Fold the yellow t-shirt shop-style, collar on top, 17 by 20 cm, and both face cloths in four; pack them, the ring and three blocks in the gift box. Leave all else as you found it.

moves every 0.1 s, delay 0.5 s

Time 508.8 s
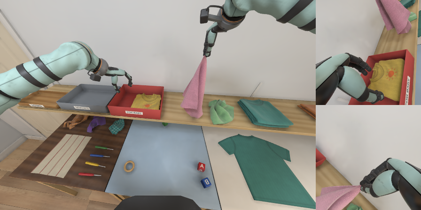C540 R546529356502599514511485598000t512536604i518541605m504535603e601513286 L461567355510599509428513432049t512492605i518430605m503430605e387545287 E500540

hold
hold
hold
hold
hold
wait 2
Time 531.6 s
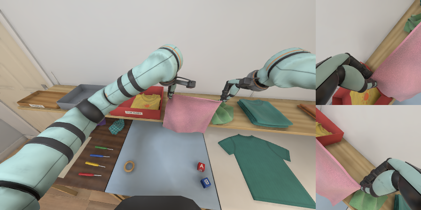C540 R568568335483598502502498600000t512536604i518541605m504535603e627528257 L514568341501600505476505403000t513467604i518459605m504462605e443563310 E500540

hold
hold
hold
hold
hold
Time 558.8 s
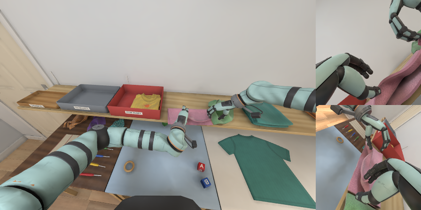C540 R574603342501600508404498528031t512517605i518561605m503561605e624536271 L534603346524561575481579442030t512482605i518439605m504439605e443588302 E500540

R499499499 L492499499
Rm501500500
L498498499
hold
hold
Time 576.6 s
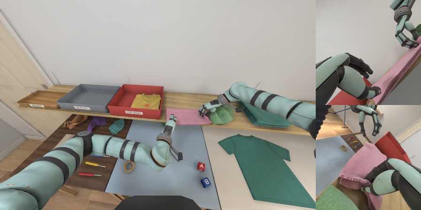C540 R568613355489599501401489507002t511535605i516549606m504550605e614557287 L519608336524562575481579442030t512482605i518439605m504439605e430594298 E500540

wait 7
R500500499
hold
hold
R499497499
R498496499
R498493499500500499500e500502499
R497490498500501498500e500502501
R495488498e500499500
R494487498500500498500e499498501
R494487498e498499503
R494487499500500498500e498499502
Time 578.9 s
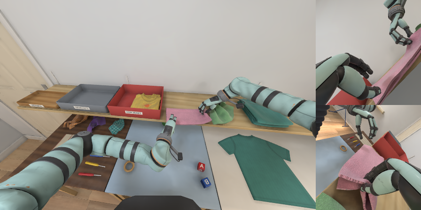C540 R566606354493600501401493507002t512535605i517549606m504550605e615556287 L519608336524562575481579441030t512482605i518439605m504439605e430593298 E500540

R498498498
hold
hold
R497495499500500499500 L499499498500500499500t500502500i500498500m500497500
R495492499499500497500 L500499496501499499500t500508500i500492500m500492500
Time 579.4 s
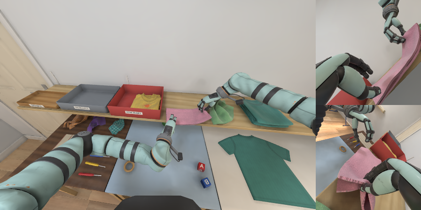C540 R564602354495600501400495508002t512535605i517549606m504550605e614554287 L519608336524562575481579441030t512482605i518439605m504439605e430594298 E500540

R492489499499500495500 L501499495502499499500t500514500i500487500m500487500
R490487499499500494500 L501500494503498499500t500515500i500485500m500486500
R488485500500499494500 L501501493503497499500
R487485499500499493500 L502500492503497499500
R486487499499500492500 L502500493503498499500m500498500
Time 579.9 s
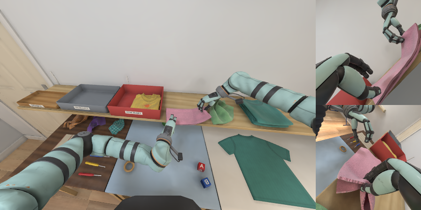C540 R563601354497600500400497508002t512535605i517549606m504550605e613553288 L519608335524561575482579442034t512484605i518437605m503437605e430594297 E500540

R486488500499500492500 L502501493504498499500
R485490500499500492500 L502502494504497499500
R483491499499500491500 L502502494504497499500
R482491499499499490500 L502502494504498499500
R481491500499499490500 L502502494504497499500
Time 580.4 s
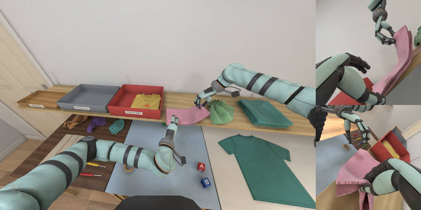C540 R557595354510600499401510507001t512535605i517548605m504549605e609548292 L521609332522557580485582445063t512498605i518422605m503423605e433599295 E500540

R481493500499499490500 L502502494504497499500
R481495499499499490500 L502502494504497499500
R481497499499500491500 L503502495504497499500
R482499499499500491500 L502502495504497499500
R483501500499500490500 L502502495504497499500
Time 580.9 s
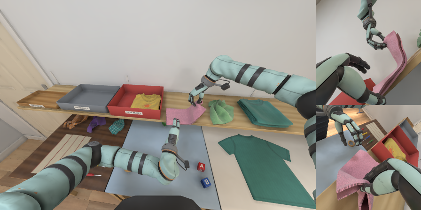C540 R549590355527596497404527506001t512535605i517548605m504549605e601542298 L523611330518550585490587451064t512499605i518422605m503423605e438604292 E500540

R483503500499500490500e474494510 L502501496504497499500
R483506499500500491500e476496509 L501501496504498499500
R484507499500500492500e478498507 L501502496503498500500
R488505499500500494500e482500506 L501501497503498500500
R492504498500500496500
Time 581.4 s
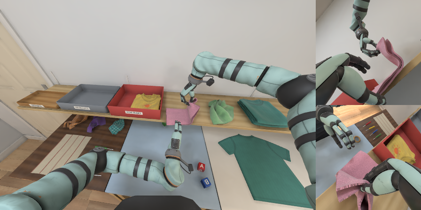C540 R540590355544590495410544504001t512534605i517548605m504549604e589538304 L524612328514543589494590457064t512499605i518422605m503423605e442608288 E500540

hold
hold
R499498499 L500499499500499500500
hold
hold
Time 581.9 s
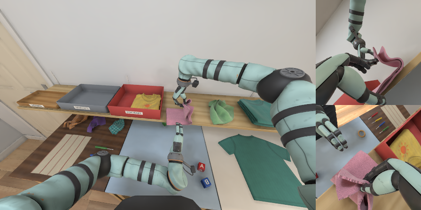C540 R534593355555583494417556504001t512534605i517548605m504548604e579537307 L525613327511538592496593462064t512499605i518422605m503423605e446609286 E500540

hold
hold
hold
hold
hold
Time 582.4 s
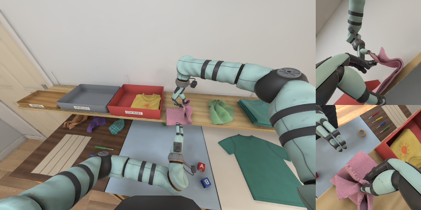C540 R534593355555583494417556504001t512534605i517548605m504548604e578537307 L525613327510538592496593462064t512499605i518422605m503423605e446610286 E500540

hold
R497499499500500499500
R495500499499500497500
R492501499499500496500
R490502499500500495500
R489502499500500494500
R488503498500499494500
R488503499500499494500
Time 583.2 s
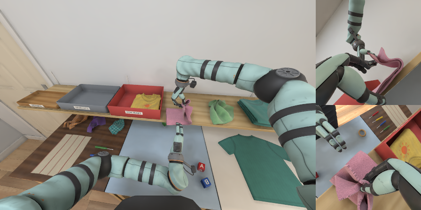C540 R533594356556582494418557504001t512534605i517548605m504548604e578537307 L525613327510538592496593462064t512499605i518422605m503423605e446610286 E500540

R488503499500500494500
R488504499500500495500
R489504499500500495500
R490504499500500496500
R491504499500500496500
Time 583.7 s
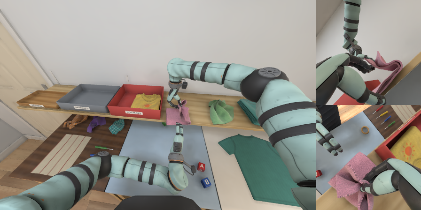C540 R528596356565576493424565502001t512534605i517548605m504548604e567537309 L525613327510538592496593462064t512499605i518422605m503423605e446610286 E500540

R493503498500500497500
R495502498500500498500
hold
hold
hold
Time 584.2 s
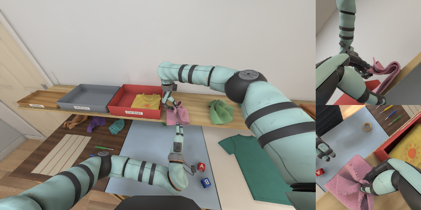C540 R522599356572569492431572502001t512534605i517547605m504548604e557540310 L525613327510538592496593462064t512499605i518422605m503423605e446610286 E500540

hold
hold
hold
R501499499
hold
hold
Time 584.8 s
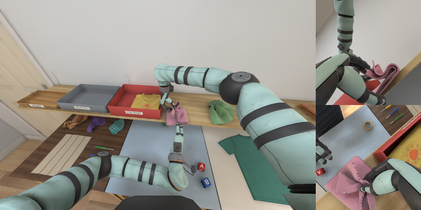C540 R521599356573568492432573502001t512534605i517547605m504548604e555540310 L525613327510538592496593462064t512499605i518422605m503423605e446610286 E500540

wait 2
R501499498500500499500
R502499498
R503499498
R504500499500500499500
R504500499
hold
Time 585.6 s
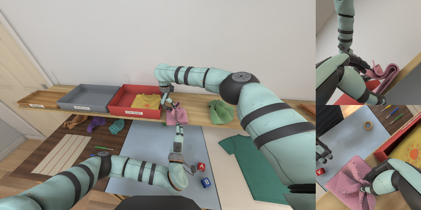C540 R522600356573568492432573502001t512534605i517547605m504548604e556540310 L525613327510538592496593462064t512499605i518422605m503423605e446610286 E500540

R501499498
hold
hold
hold
hold
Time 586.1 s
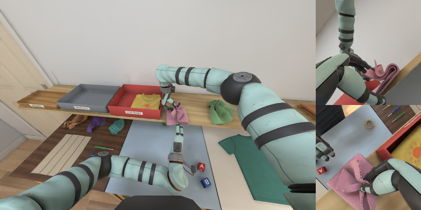C540 R523600356574567492433574502001t512534605i517547605m504548604e557541310 L525613327510538592496593462064t512499605i518422605m503423605e446610286 E500540

R500499499t504526487i499484493m500494497
Rt502510494i500496497m500501499
Rt502491499i501508500m500510501
Rt502484500i503513501m500512501
Rt502482500i502514501m500512501
Rt500487500i501509500m500506500
Rt500495500i500503500m500502500
Ri500499500m500499500
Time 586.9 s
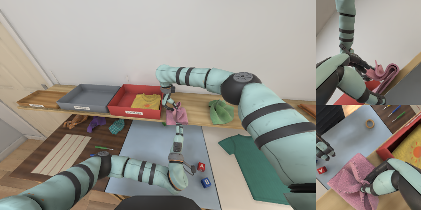C540 R524600356574567492433574502003t511534604i515548605m504550604e557541310 L525613327510538592496593462064t512499605i518422605m503423605e446610286 E500540

Rt500501500
Rt500501500i500499500
hold
hold
hold
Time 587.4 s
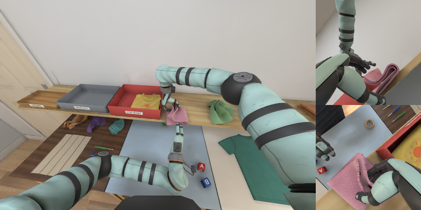C540 R524600356574567492433574502032t513517604i518562605m504562605e557541310 L525613327510538592496593462064t512499605i518422605m503423605e446610286 E500540

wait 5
R499498499
R497496499500500502500
R496495498500500503500
R496496498501500503500
R495495499501500504500
R495495499501500504500
R496495499501500504500
R496495499500500504500
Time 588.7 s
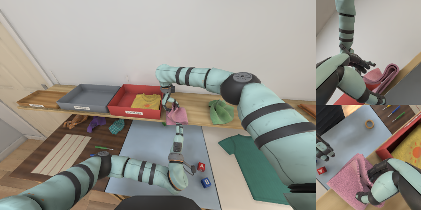C540 R523600356573568492432573502030t513518604i518561605m504561605e557541310 L525613327510538592496593462064t512499605i518422605m503423605e446610286 E500540

R496494498500500504500
R496494498501500504500
R497494499501500504500
R497494499500500504500
R497494499500501504500
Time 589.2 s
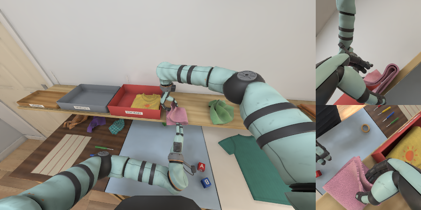C540 R520598356568573493427568503030t513518604i518561605m504561605e559540310 L525613327510538592496593462064t512499605i518422605m503423605e446610286 E500540

R497494499501501504500
R497493498501500504500
R498493498501500504500
R498493498501500504500
R499493498501501504500
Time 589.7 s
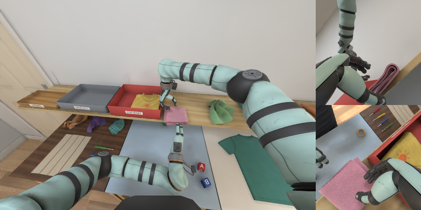C540 R518596356562578493422562503030t513518604i518561605m504561605e561539310 L525613327510538592496593462064t512499605i518422605m503423605e446610286 E500540

R499493499501501504500
R499493499501501504500
R500493498501501504500
R500492498501501504500
R500492498501501503500
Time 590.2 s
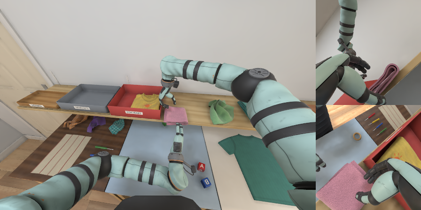C540 R517593356556583495417556505030t513518604i518561605m504561605e565538310 L525613327510538592496593462064t512499605i518422605m503423605e446610286 E500540

R501493498501501503500
R501493498501501504500
R501493498500501504500
R501493498500501504500
R501493498501501504500
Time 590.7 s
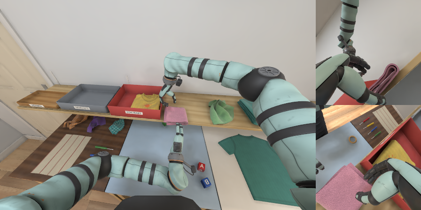C540 R517590356549587495413549507030t513518604i518561605m504561605e569536309 L525613327510538592496593462064t512499605i518422605m503423605e446610286 E500540

R501493498501501503500
R502493497501501503500
R502493497501501503500
R502493498501502504500e507497498
R502493498501501504500e507495497
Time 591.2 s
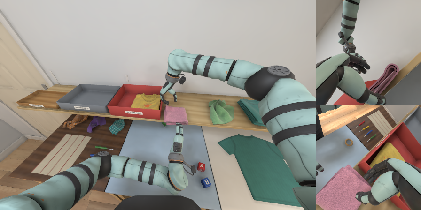C540 R517587355543590495410543510030t513518604i518561605m504561605e573536308 L525613327510538592496593462064t512499605i518422605m503423605e446610286 E500540

R502494498501501503500e506498498
R501496498
hold
hold
hold
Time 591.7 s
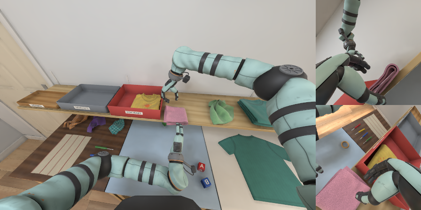C540 R518584355536593496408536513030t513518604i518561605m504561605e578534307 L525613327510538592496593462064t512499605i518422605m503423605e446610286 E500540

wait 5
Re499514504
Re501527505
R499499499e498531506
R499499499e496529504 Le500500500
Re494529504 Le500497503
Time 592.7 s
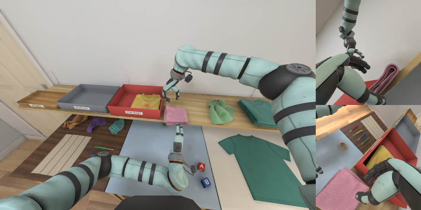C540 R519583355534594497407535513030t513518604i518561605m504561605e579534306 L525613327510538592496593462064t512499605i518422605m503423605e446610286 E500540

R503497498501501500500t500497500i500503500m500503500e499523501 Lt500495500i500506500m500506500
R508497497502503501500 L499497500t500489500i500512500m500511500
R516495495504505503500 L500496501t500488500i500513500m500512500
R524493493506507505500 L501496503499500500500t500498500i500501500m500501500
R529491492508509506500 L501495504t501493500i500505500m500502500
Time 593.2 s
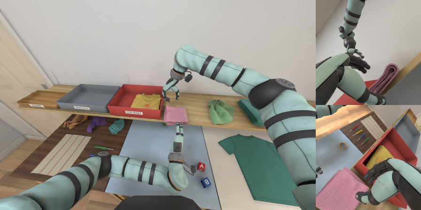C540 R518583355534594497407534513030t513518604i518561605m504561605e578549309 L525613327510538592496592462064t512499605i518422605m503423605e446609286 E500540

R531492492508510506500 L501495504499499500500t501500500i500502500m500503500
R531493492508510506500 L501496504498499500500t500496500i500504500
R530493492508510506500 L500496504t500496499i500504499m500502499
R528494492508511507500 L499496504499500500500t501484497i500510498m500504498
R527496492508511507500 L499497505499499500500t500499500i500501500m500501500
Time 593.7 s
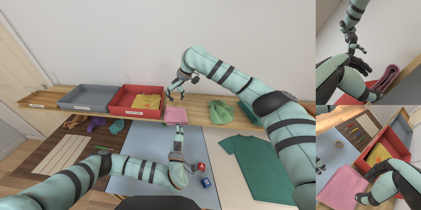C540 R527581353529596501407527524036t513515604i518563605m504563605e592553304 L526612328510539592496592461045t512490605i518432605m503432605e446608287 E500540

R526498492508510507500 L499498504498499500500i500498501
R525499492506509509500 L499498503i500495501
R524500493505509511500 L499499503499499500500
R523501493504509512500e521511470 L499500504498499500500t500501500
R523501493504509512500e519511469 L500500503498499500500
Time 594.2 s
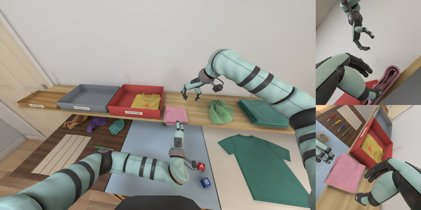C540 R543578350517598512412510546036t513515604i518564605m504564605e611556290 L526611331509541591496591459028t513480603i518441604m504437604e446607288 E500540

R522502492505509511500 L499500503498499500500
R521502492505509511500 L499500503498499500500
R520504492505509511500 L499501503
R520504492505509511500 L499501503498500500500
R520504492505509511500 L499500503498499500500
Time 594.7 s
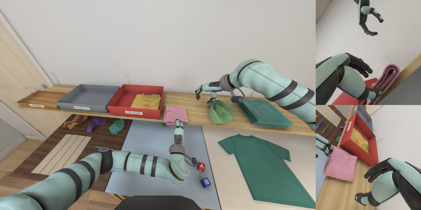C540 R555578347503598521421490560036t513515604i518564605m504564605e622560277 L526611334508544589497590456036t513485605i518437605m503436605e447607289 E500540

R520505492504509511500 L499500504498499500500
R521505491504509512500e506509468 L499501504
R522506491506510510500 L499501505499500500500
R521507491508511506500 L499501505e502495504
R520508490508512504500 L499501505
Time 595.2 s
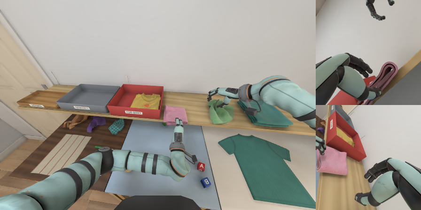C540 R568581344485594532439466571036t513515604i518564605m504564605e632563254 L526612336506548588497588452035t513485604i518437605m503436605e447606289 E500540

R520509489508512503500 L499500505
R521511488509512502500 L499501506
R522513488509513502500 L499501507
R521513489508513503500 L499501507
R519513489508511503500 L499501506
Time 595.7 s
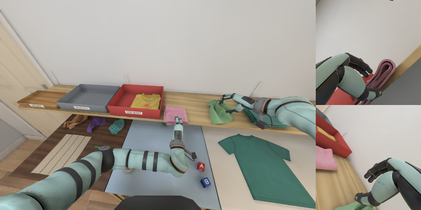C540 R579584340476586544458449575036t513515604i518564605m504564605e634568240 L526614339506550587497587451035t513485604i518437605m503436605e448605290 E500540

R516511491507510502500 L499501505
R511508493505508501500 L499500504
R506504495503504501500 L499499502
R502501498501502500500
hold
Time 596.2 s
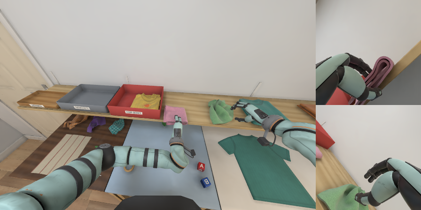C540 R593591335484575564481434573036t513515604i518564605m504564605e626591221 L526615344506549587497587451035t513485604i518437605m503436605e448604291 E500540

R498498499500500500500
R498498499
hold
hold
hold
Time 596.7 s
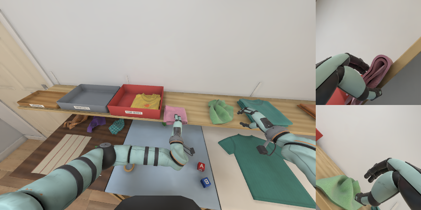C540 R598594333489571570489429570036t513515604i518564605m504564605e621598217 L526616345506549587497587451035t513485604i518437605m503436605e449603292 E500540

hold
L499501499
L499502498
L499501497
L499499496
L498499495
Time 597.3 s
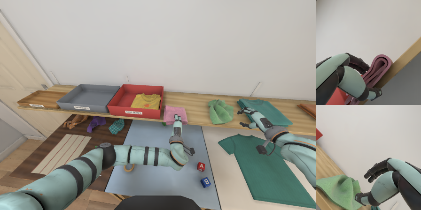C540 R598594333489571570489429570036t513515604i518564605m504564605e621598217 L526616345506549587497587451035t513485604i518437605m503436605e449603292 E500540

L498499494
L498499493
L499499493
hold
L499498498
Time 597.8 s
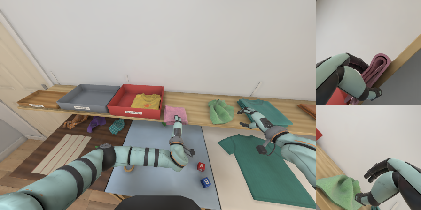C540 R598594333489571570489429570036t513515604i518564605m504564605e621598217 L526617344506549587497587451036t513485604i518436605m503436605e448604291 E500540

hold
Li500501500
Lt500497500i500503500m500503500
L499497500t500495500i500505500m500505500
L499496501m500505500
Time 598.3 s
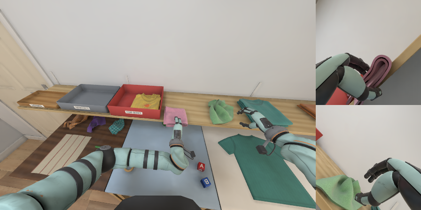C540 R598594333489571570489429570036t513515604i518564605m504564605e621598217 L526617342506550587497587451036t513485604i518436605m503436605e448605290 E500540

L499496501t500496500i500505500m500505500
L499495501t500496500i500505500m500506500e502496503
L499495501t500496500i500505500m500506500e502495503
L499495501t500496500i500505500m500506500e501497502
L499496501t500496500i500505500m500506500e501498502
L499496501t500496500i500505500m500506500
L499495501t500496500i500506500m500506499
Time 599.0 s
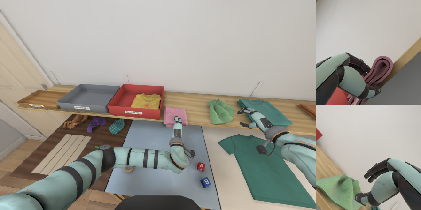C540 R598594333489571570489429570036t513515604i518564605m504564605e621598217 L526616343506550587497587451025t513479604i518442605m503442606e448604291 E500540

L499495501t500495500i500506500m500507499
Lt500495500i500506500m500507499
L499498499t500494499i500507499m500506499
Lt500495499i500508499m500507499
Lt500498499i500509498m500508498
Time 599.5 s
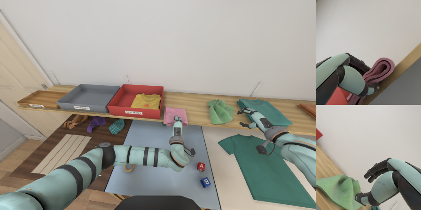C540 R598595333489571570489429570036t513515604i518564605m504564605e621598217 L526614344506550587497587451013t513475605i518448606m503449606e448603292 E500540

Lt500496499i499504498m500504498
Lt501488497i499508497m501505497
Lt501480494i498511495m501506496
Lt502476492i499515494m501508496
Lt502478492
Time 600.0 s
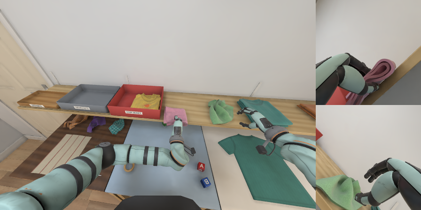C540 R598595333489571570489429570036t513515604i518564605m504564605e621598217 L526613344506549587497587451009t513475605i518453607m503454607e448603292 E500540

hold
hold
hold
L499494499499499501500
L499489499
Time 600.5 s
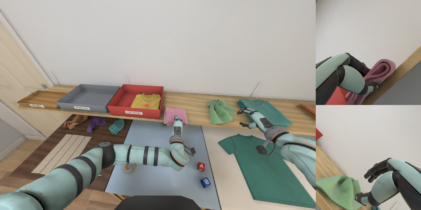C540 R598595333489571570489429570036t513515604i518564605m504564605e621598217 L526613344506549587497587451006t513472605i520454606m504454606e448603292 E500540

L499483500498500500500
L499478500497500500500
L499474500497500500500
L499472501497500500500e501490508
L498472502496500501500e501488509
L497473502496500501500e500490507
